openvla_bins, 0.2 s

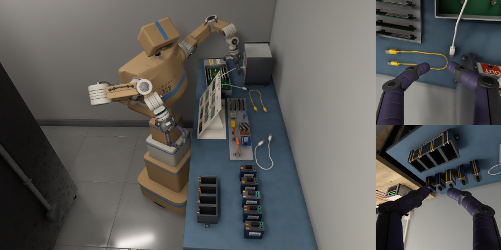R -32 87 1245, 50 81 31, 60 -58 56, 25, tips 0 -21 146, 0 21 146. L 360 -375 1904, 28 78 56, -7 -56 83, 25, tips 0 21 146, 0 -20 146. Base. Camera 1248, -6 -72 -69

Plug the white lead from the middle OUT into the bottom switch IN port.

128 128 128 128 128 128 51 128 128 128 128 128 128 135 121 131 146 144 118 50 128 128 128 128 128 128 128 128 128
